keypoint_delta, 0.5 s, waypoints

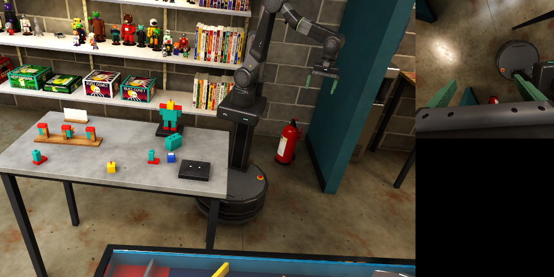R 605 562 1412, 0 100 0, -94 0 35, 110. Base. Camera 852, 5 54 84, 100 -8 0

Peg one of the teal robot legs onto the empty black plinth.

R500500500500500500500500500 B490474521
